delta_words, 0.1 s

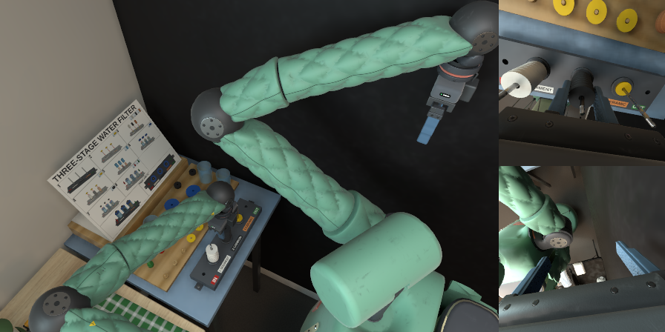R 377 536 568, 0 100 0, 51 0 86, 110. L -105 1096 626, 0 100 0, 46 0 89, 37. Base. Camera 2059, -1 77 64, 100 2 0

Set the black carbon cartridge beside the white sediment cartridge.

R right 0 tipaway 0 L right 0 tipaway 0 open 15 B500500500
